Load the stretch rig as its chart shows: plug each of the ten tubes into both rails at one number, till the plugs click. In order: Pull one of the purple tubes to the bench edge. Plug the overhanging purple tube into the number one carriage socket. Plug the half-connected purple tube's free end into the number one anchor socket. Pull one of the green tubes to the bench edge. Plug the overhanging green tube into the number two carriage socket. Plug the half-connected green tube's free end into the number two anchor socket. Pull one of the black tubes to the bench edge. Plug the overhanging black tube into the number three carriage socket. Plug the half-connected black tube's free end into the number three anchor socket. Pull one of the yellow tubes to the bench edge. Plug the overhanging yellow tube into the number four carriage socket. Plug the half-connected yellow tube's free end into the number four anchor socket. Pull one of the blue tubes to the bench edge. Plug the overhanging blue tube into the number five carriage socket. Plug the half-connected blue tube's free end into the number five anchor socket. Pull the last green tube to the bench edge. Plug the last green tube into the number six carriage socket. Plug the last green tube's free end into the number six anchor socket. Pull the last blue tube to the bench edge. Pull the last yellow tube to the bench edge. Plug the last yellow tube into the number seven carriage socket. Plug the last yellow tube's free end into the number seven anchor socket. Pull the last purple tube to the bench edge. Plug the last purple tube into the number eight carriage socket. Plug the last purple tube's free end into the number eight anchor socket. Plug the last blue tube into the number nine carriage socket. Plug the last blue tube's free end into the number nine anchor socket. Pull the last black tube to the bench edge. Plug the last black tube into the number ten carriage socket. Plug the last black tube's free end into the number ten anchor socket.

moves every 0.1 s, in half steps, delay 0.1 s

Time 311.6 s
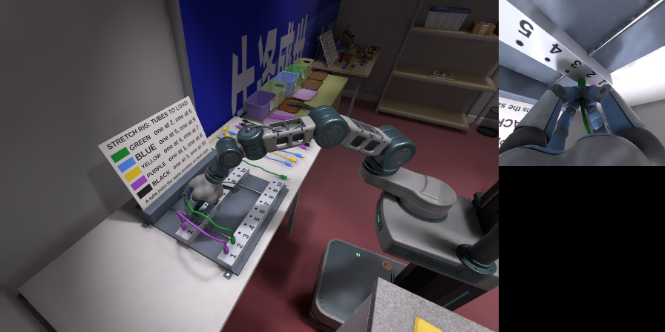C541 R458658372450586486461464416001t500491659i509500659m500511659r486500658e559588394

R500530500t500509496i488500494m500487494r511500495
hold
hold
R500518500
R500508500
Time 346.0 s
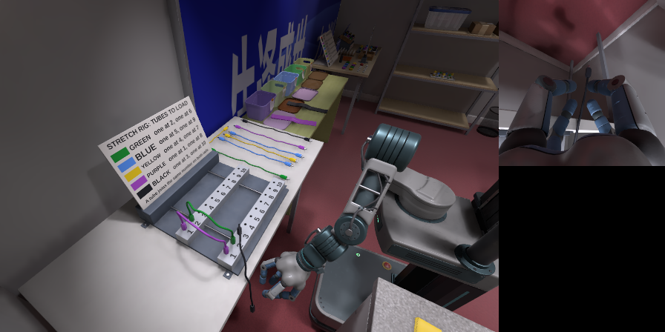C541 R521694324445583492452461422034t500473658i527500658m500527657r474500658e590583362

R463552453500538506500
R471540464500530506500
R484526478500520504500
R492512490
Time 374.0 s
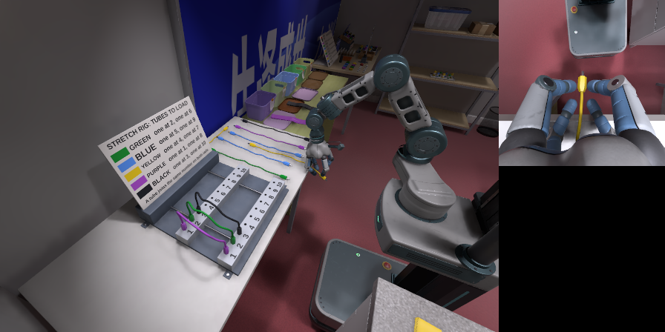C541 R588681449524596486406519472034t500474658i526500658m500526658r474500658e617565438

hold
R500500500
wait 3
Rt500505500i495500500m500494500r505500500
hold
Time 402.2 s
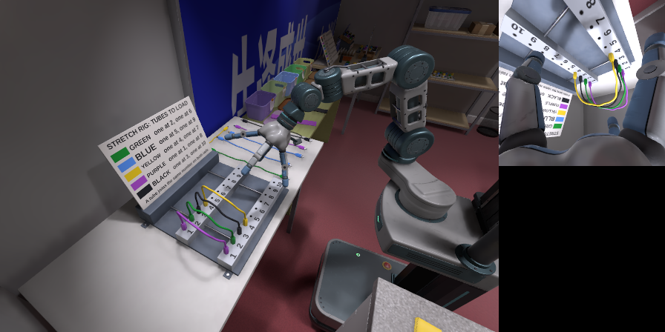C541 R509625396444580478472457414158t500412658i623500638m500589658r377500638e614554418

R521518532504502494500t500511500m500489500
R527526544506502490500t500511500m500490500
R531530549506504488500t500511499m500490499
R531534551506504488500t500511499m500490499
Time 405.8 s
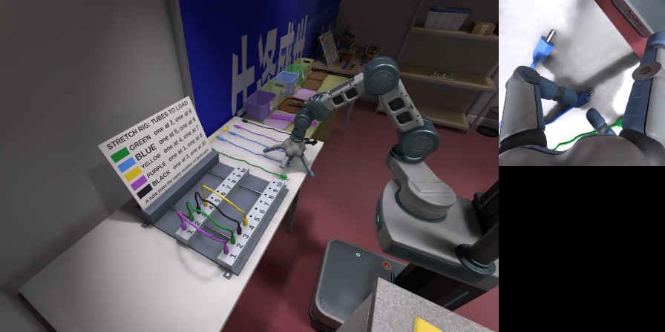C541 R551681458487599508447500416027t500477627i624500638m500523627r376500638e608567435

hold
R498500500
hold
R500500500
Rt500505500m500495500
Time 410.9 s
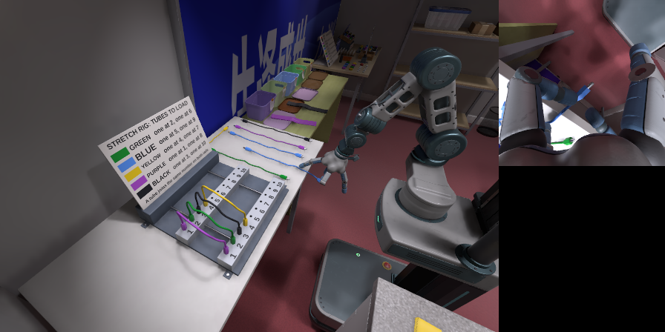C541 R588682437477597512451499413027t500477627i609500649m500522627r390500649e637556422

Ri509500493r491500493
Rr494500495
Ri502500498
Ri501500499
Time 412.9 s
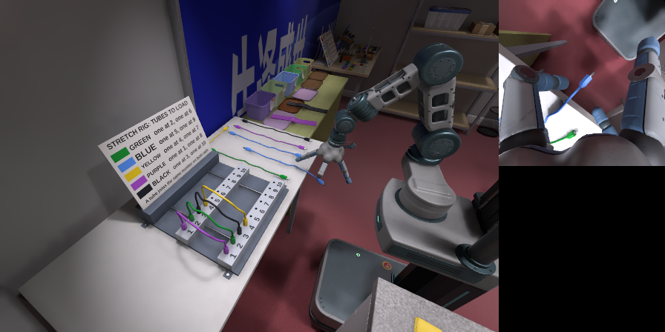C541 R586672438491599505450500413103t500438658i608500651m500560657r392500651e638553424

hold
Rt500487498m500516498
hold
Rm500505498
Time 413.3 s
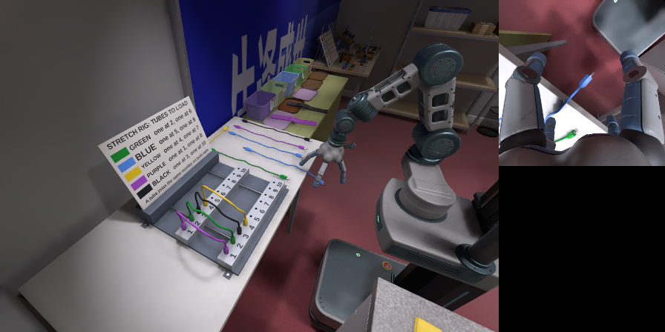C541 R586672438491599505450500413160t500408658i594500657m500590659r406500657e638553424

R498500502498502498500t500511500i487500500m500490499r512500500
R496500502496508496500
R494498502496514494500t500510499i489500499m500489499r511500499
R496498502496516494500t500509499i490500499m500489499r510500499
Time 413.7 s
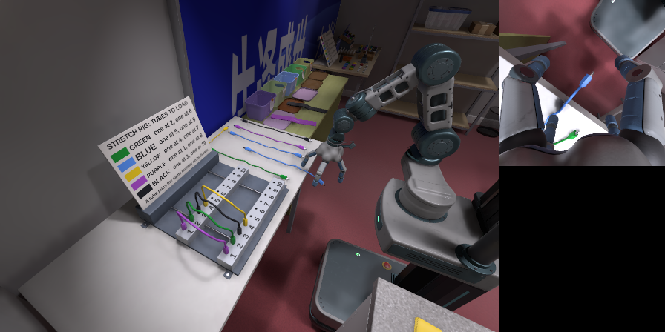C541 R585672439494600503446499416145t500418658i582500658m500582658r418500658e637554424

R496498502496516494500t500511500i489500500m500488500r511500500
R496500504494516492500t500511500i488500500m500488500r512500500
R494500502494514492500t500512500i488500500m500487500r512500500
R494498504496514492500t500511500i488500500m500488500r512500500
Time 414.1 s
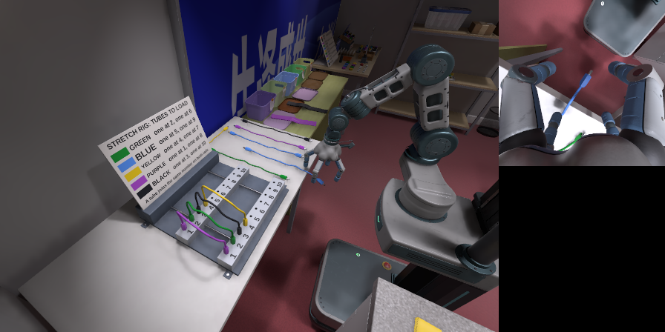C541 R585672439498600500438499422121t500430658i570500657m500570657r429500658e635554426

R496498502498516492500t500511500i488500500m500488500r512500500
R494498502496516494500t500512500i488500500m500488500r512500500
R494500502496514494500t500512500i488500500m500488500r512500500
R494498504496514492500t500512500i488500500m500488500r512500500
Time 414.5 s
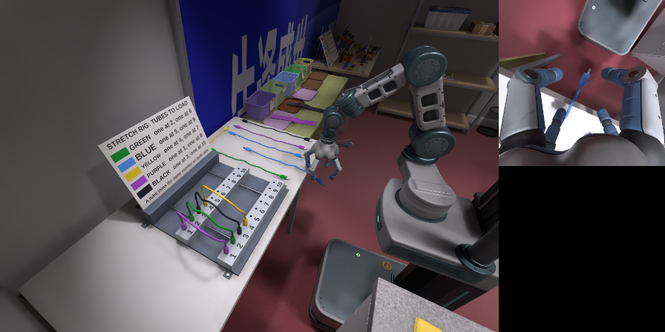C541 R584671440504600497428501430088t500447658i555500658m500554657r445500658e631556428

R496498502498516492500t500512500i488500500m500488500r512500500
R494500502498516492500t500513500i488500500m500488500r512500500
R496500504498516492500t500513500i488500500m500488500r512500500
R494500504498514492500t500513500i488500500m500488500r513500500
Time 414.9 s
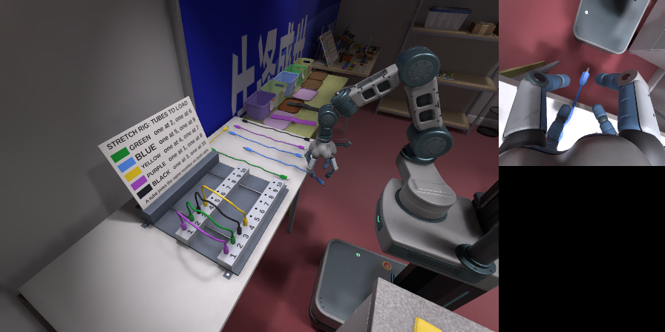C541 R583671440509599494421504439058t500463658i540500658m500540658r459500658e627557429

R494498502498514492500t500508500i488500500m500488500r513500500
R496498502498514492500t500506500i489500500m500495500r511500500
R494498502498516492500t500504500i494500500m500495500r506500500
R494500502498516492500t500503499i497500499m500496499r503500499
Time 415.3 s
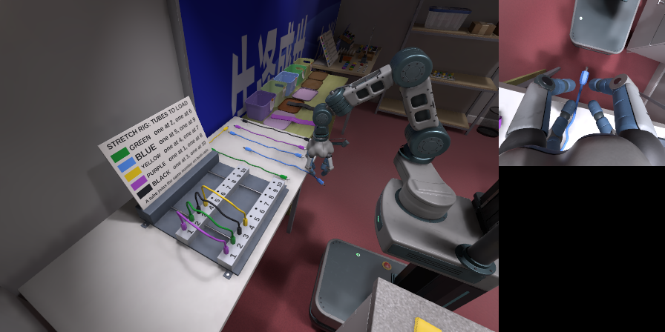C541 R582671441514599492416507446039t500472658i529500658m500530658r472500658e625558430

R494500502498514492500t500507497i491500496m500489496r509500496
R496498504498514492500t500500499i499500500m500498500r501500500
R496498504498516490500t500498501
R496500502500516490500
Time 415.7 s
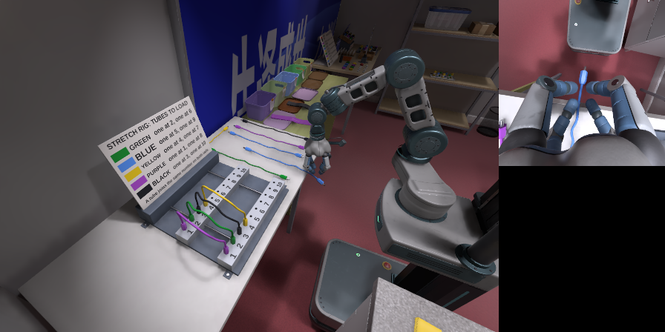C541 R581670441519597488411513457031t500475657i525500657m500525657r475500657e620560432

R494500502500514492500t500499501
R494498502500514492500
R496498502500514490500
R494500502500514490500
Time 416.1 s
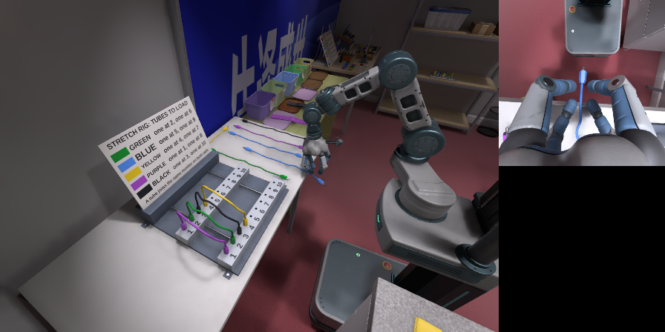C541 R580670441524596486408518466033t500474658i526500657m500526657r474500658e618561433

R496500502500512492500
hold
hold
hold
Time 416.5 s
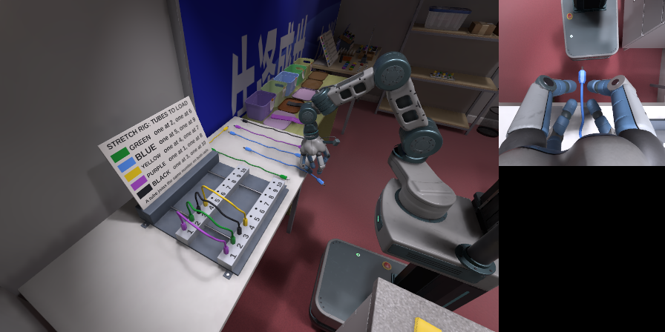C541 R580670442527595485407522472033t500474658i526500657m500526657r474500658e615562434

R506518498
R510536496e494518504
R512540494
R510536494
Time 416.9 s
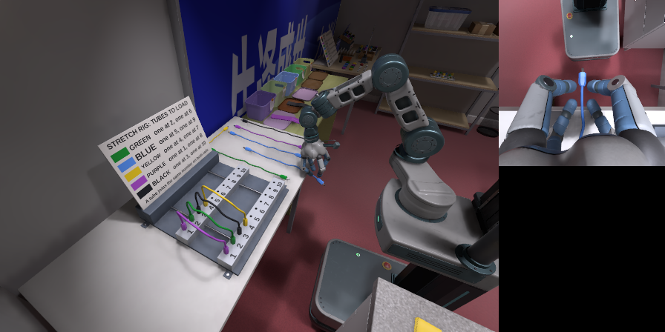C541 R581675441527595485407522472033t500474658i526500657m500526657r474500658e614564435

R510534494
R508530496
R506518498
hold
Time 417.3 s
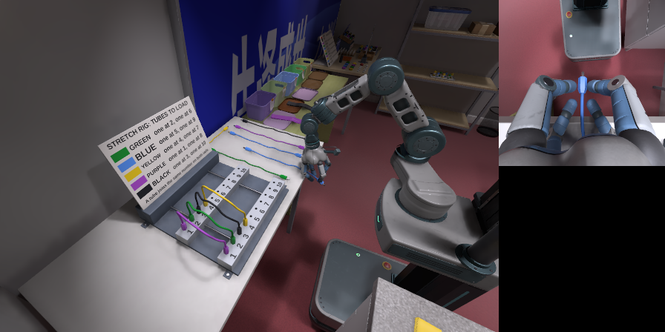C541 R583681440527595485407522471033t500474658i526500657m500526657r474500658e612566435

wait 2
Rt500505500i495500500m500495500r505500500
hold
Rt500505500i495500500m500495500r505500500
Rt500505500i495500500m500495500r505500500
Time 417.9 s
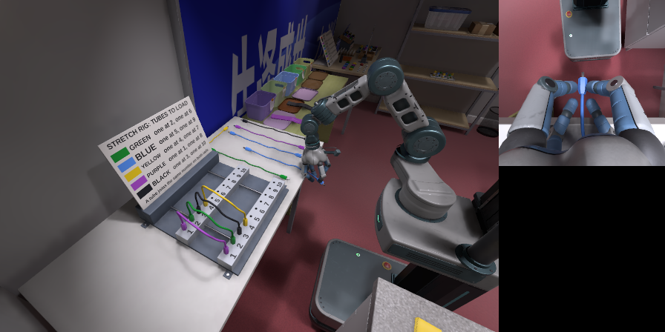C541 R583682440527595485407522472025t500478658i522500657m500522657r478500658e612567435

Rt500505500i495500500m500495500r505500500
Rt500506500i495500500m500495500r505500500
Rt500506500i495500500m500495500r505500500
Rt500506500i495500500m500495500r505500500
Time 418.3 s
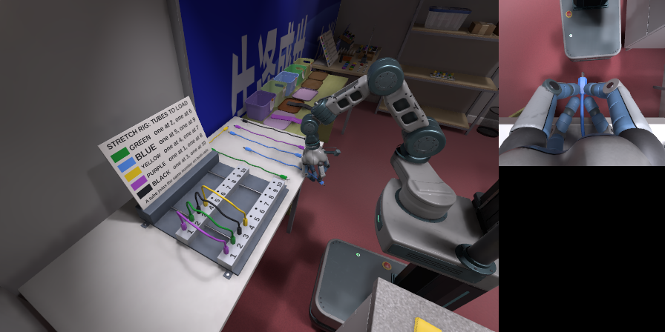C541 R583681440527595485407522472014t500484658i517500658m500517657r483500658e612567435

Rt500506500i495500500m500495500r506500500
Rt500506500i495500500m500494500r507500500
Rt500506500i494500500m500493499r508500499
Rt500507499i494500499m500491498r503500498
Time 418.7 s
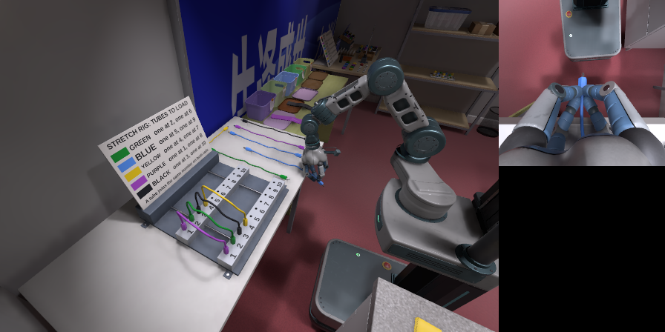C541 R583681440527595485407522472006t500490658i513500658m500515659r485500659e612567435

Rt500508499i492500499m500490498
Rt500504498i491500498m500494497
Ri490500498m500495497
Rt500510495i489500494m500487494r511500495
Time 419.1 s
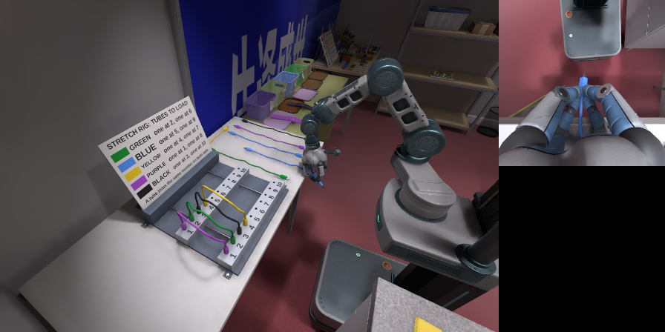C541 R583682440527595485407522472003t500491661i512500660m500514661r484500660e612567435

Rt500513494i487500492m500484493r514500494
Rr513500494
hold
hold
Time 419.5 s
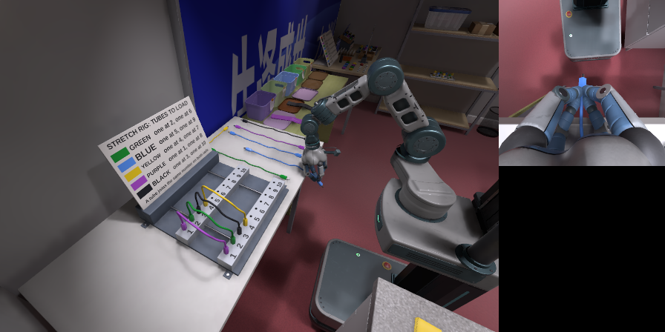C541 R583682440527595485407522472002t500492660i511500660m500513660r485500659e612567435

hold
hold
R502490498
R504478498
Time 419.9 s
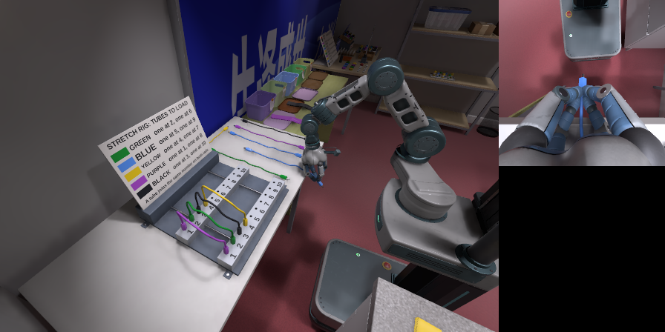C541 R583682440527595485407522472002t500492660i511500660m500513660r485500659e612567435

R508458496500500502500
R512438494500498502500
R514414492502492508500
R518394490504486516500
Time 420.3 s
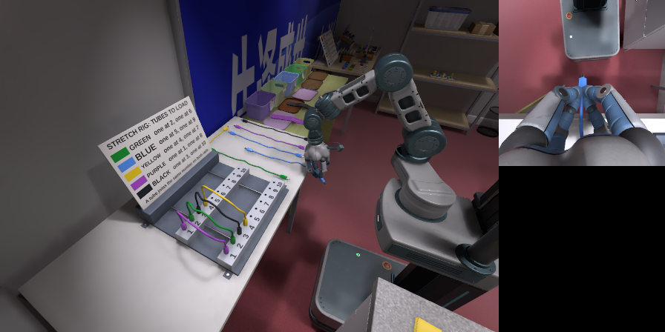C541 R584673439526595485407521471002t500492660i511500660m500513660r485500659e617562433

R524372488508480524500
R526358486511474530500
R526352486515470532500
R526352486517468532500
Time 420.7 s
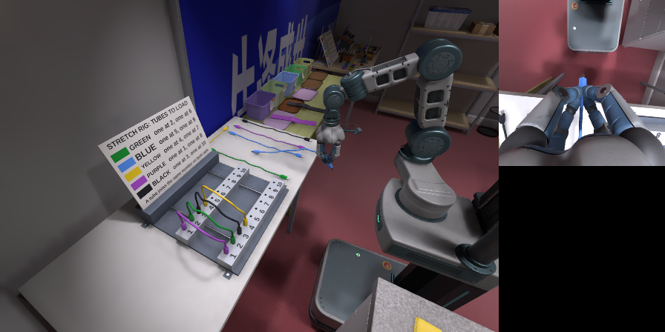C541 R588648437511599493409507459002t500492660i511500660m500513660r485500659e642549424

R524360484516464528500
R520374480516460524500
R514400476516454518500
R505424470516446510500e542506509
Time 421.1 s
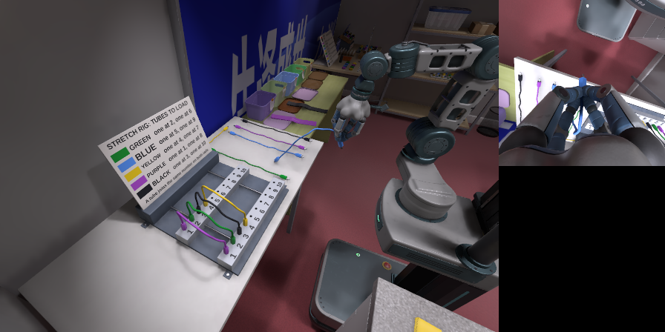C541 R593616433487599507425495435002t500492660i511500660m500513660r485500659e674548418

R497450466516436502500
R493472460516428496500
R487488458514424494500
R487494456514424492500
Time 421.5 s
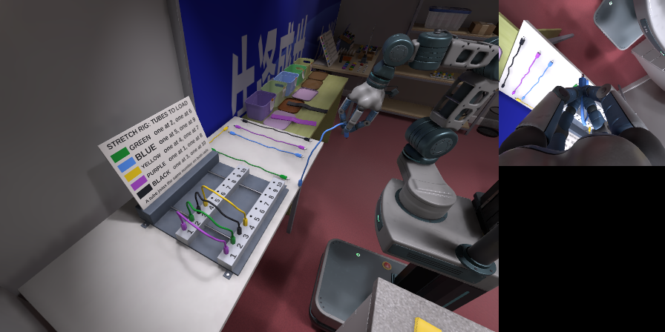C541 R593607427482598510457501410002t500492660i511500660m500513660r486500659e675548420

R485500452514426492500
R479508446512428492500
R469524439510434492500
R459536429508440494500
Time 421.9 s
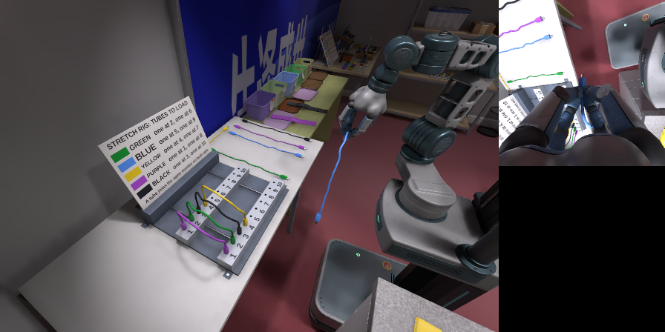C541 R589608416482598509515512402002t500492660i511500660m500513660r486500659e668547422

R449552419504448494500e440496487
R440562411502454494500
R436570407500456496500
R432574405500456496500
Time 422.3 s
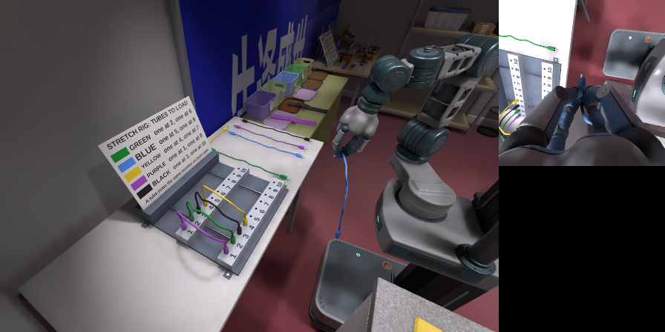C541 R580617401484598508547515413002t500492660i511500660m500513660r486500659e656547420

R434574405500458496500
R432572407498460498500
R425566417492466496500
R417558431484476494500
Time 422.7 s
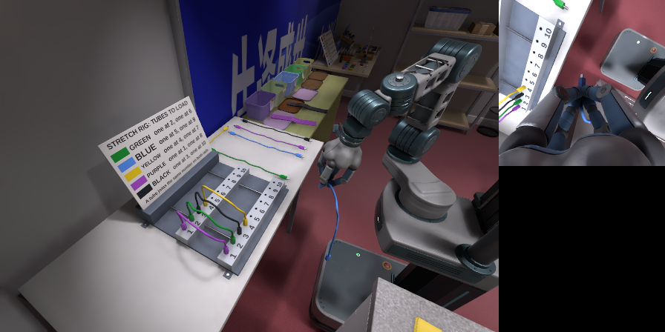C541 R564635379486599503574512434002t500492660i511500660m500513660r486500659e630550409

R405548452474488492500
R397538470468500491500e396546494
R390528490464510491500
R384518506462518491500
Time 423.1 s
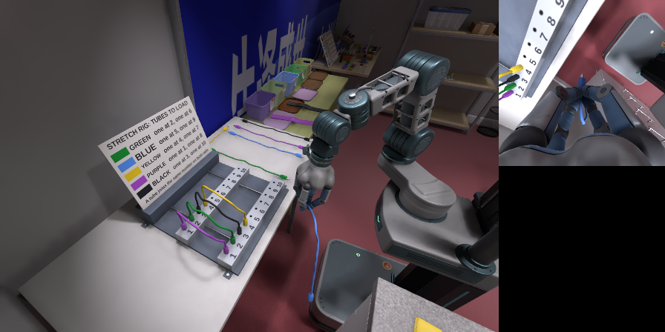C541 R548643369493599488580499439002t500492660i511500660m500513660r486500659e614555406

R378508522462522493500
R377500534462526495500
R381498542464528497500
R393500542466528495500
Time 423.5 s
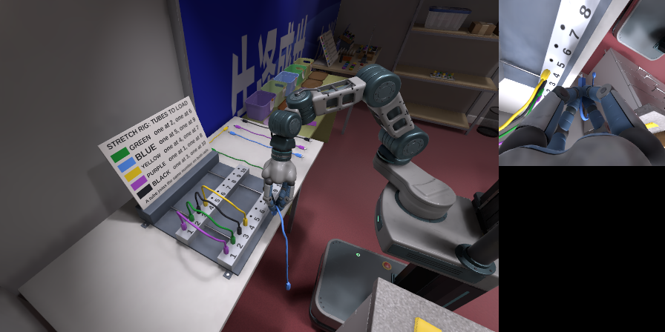C541 R523646371495594465570478432002t500492660i511500660m500513660r486500659e591566412

R425516531476520496500
R460532517486510498500
R488524508
R496510504
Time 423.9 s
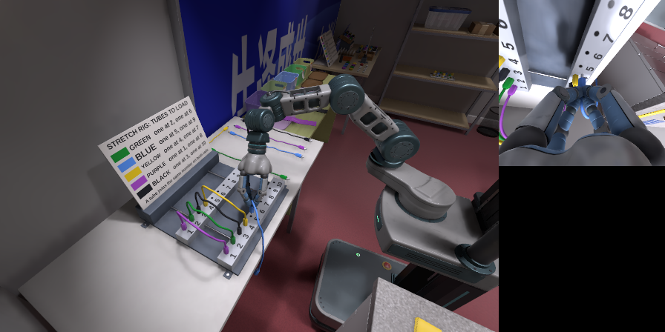C541 R507649376492587451560465428002t500492660i511500660m500513660r486500659e576575418

hold
hold
R500498502
R500502504
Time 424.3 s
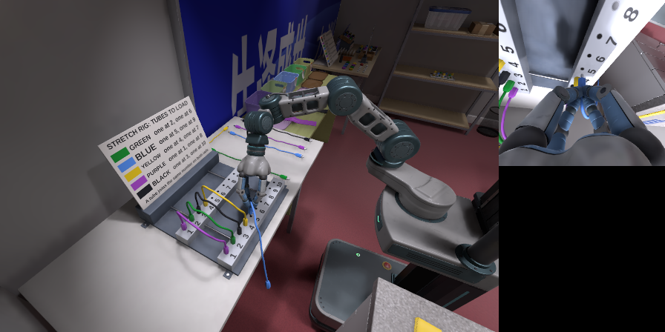C541 R507650377492586450560464428002t500492660i511500660m500513660r486500659e576575418

R502512510
R502520508
R502518500
R500514494
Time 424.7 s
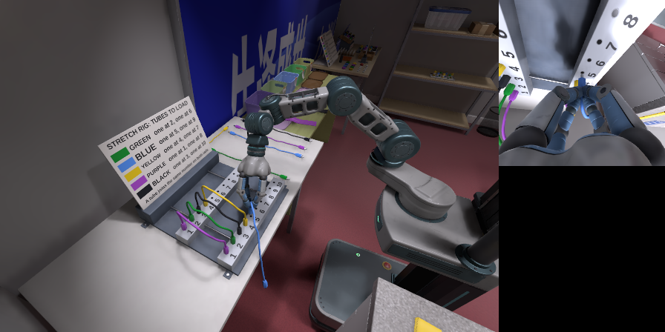C541 R507652378492586450560464428002t500492660i511500660m500513660r486500659e576576419

R500512498
R500516504
R502522504
R502530502
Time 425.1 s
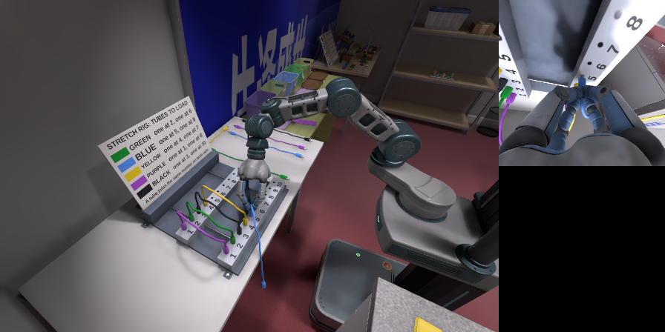C541 R507655378491586450560465428002t500492660i511500660m500513660r486500659e575577419

R500532500
R500532500
R500526500
hold
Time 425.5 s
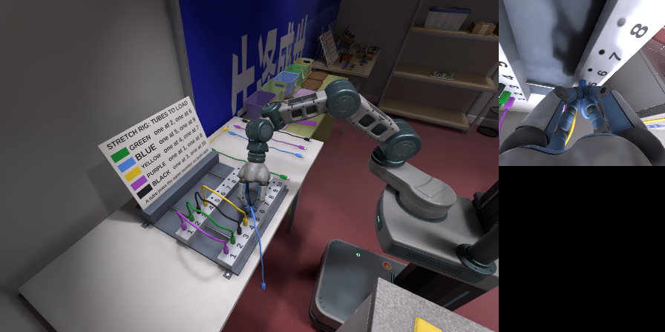C541 R507658378491586450560465429001t500492660i511500660m500513660r486500659e575579419

hold
R500502498
R500486498
R500488498
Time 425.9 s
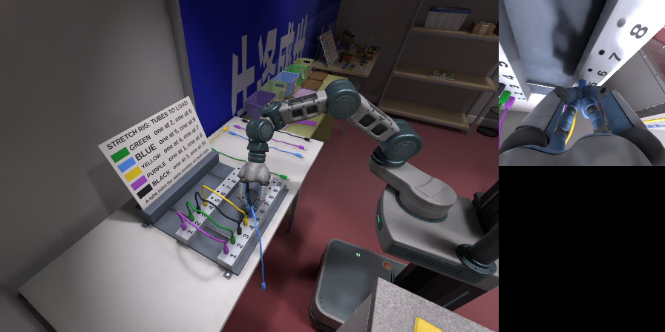C541 R507658378491586450560464429001t500492660i511500660m500513660r486500659e575578419

hold
R500494500i486500493m500485492r513500494
Rt500513493i484500492m500483491r514500493
Ri483500491m500482490r515500492
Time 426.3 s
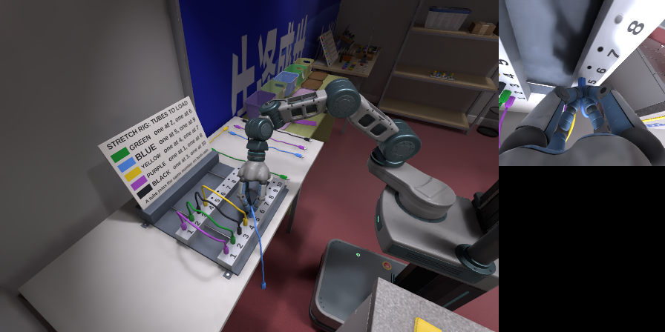C541 R507657378492586450560464428001t500492660i511500660m500512660r486500659e575578419

Rt500512494i485500492m500483491
Rt500502496i495500494m500494494r505500495
Rt500488499i509500497m500507497r494500498
Rt500484499i515500498m500513498r488500499
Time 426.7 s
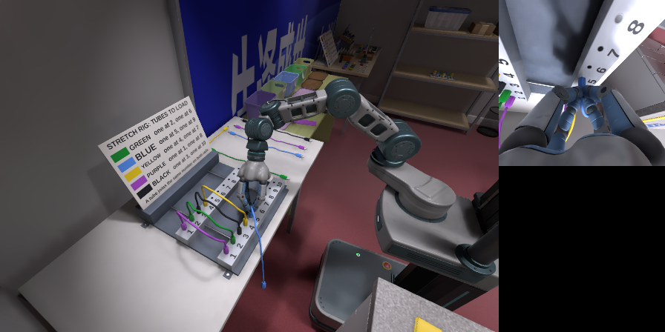C541 R507657378492586450560464428003t500491659i512500659m500513659r485500658e575578419

Rt500486500m500513498r488500500
R502500502t500491499m500511499
Rm500504500r497500500
hold
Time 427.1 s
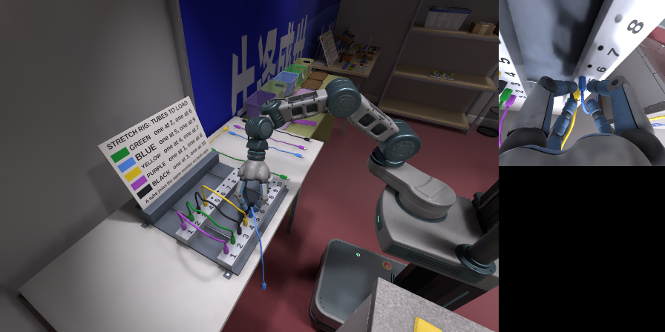C541 R507656378491586450560464428033t500475658i526500657m500527657r473500658e575577419

Rm500499500
hold
R500500502
R502494506
R506488514
R510480526
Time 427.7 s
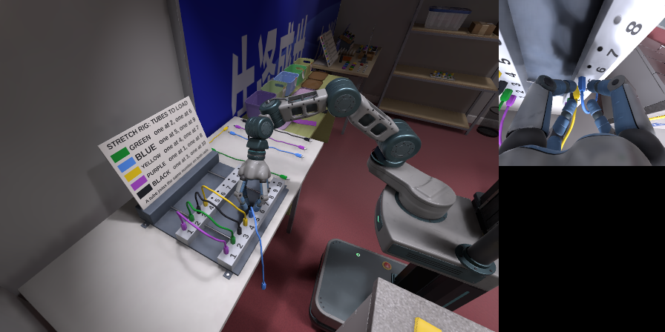C541 R507655379491586450560464428034t500474657i526500657m500527657r473500658e576577419

R517476534500502500500
R525476532500504500500
R540482517500510500500
R564498491500520500500e582462499
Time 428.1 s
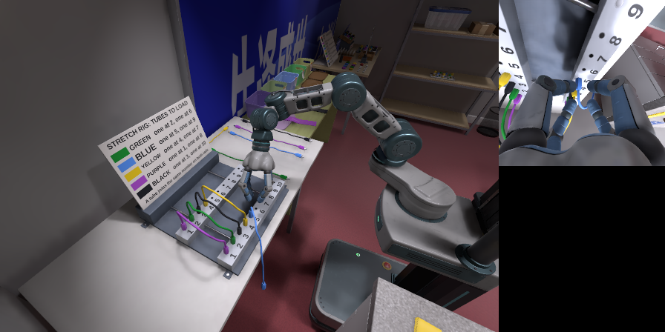C541 R512651385490586450558465427034t500474657i526500657m500527657r473500658e580574423

R587512466500532500500e608454484
R603524452498538500500
R603532444498542500500
R591540440498544502500
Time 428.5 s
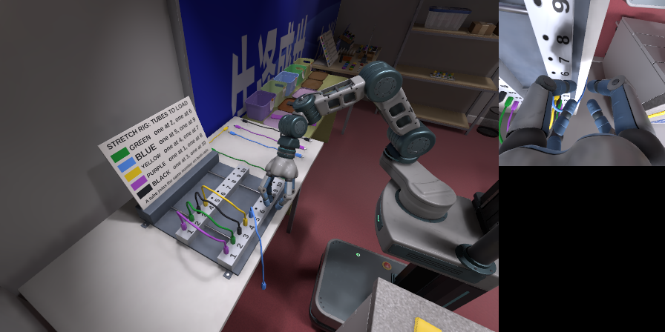C541 R532655376477586454536463414034t500474657i526500657m500527657r473500658e605563418

R573546439498544502500
R551556439496544504500
R529564437494544504500
R513568438494542504500
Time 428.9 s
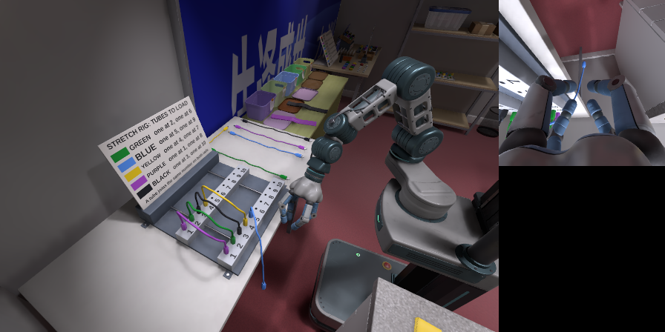C541 R542665365462584460512462408034t500474657i526500657m500527657r473500658e613559411

R505560446496538506500
R501544460496528506500
R502526476496516504500
R500512488
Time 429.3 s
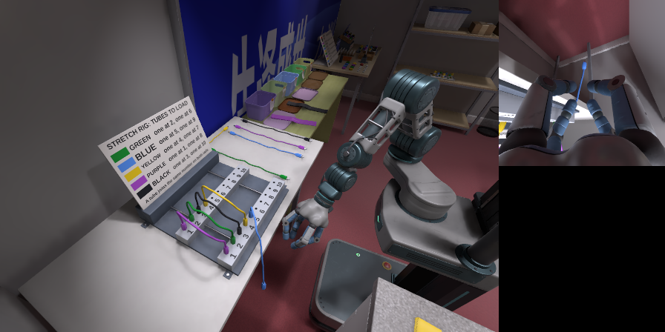C541 R543676356451581468491458409034t500474657i526500657m500527657r473500658e611563399

hold
hold
hold
R496506496500506500500
R490516488502514498500
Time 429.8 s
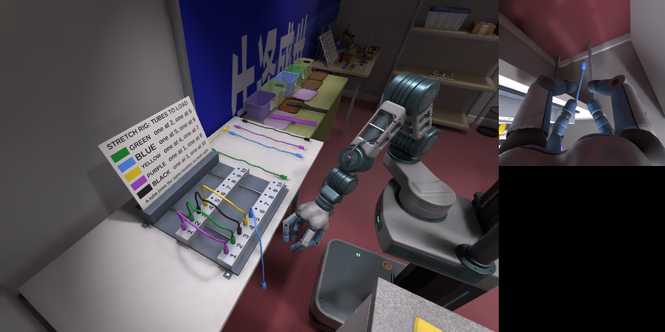C541 R543676355450581468490458410034t500474657i526500657m500527657r473500658e610565397

R484532474502524496500e475520452
R477544466502534496500e465528433
R473550462502540500500e465542417
R473552458502544502500e466548407
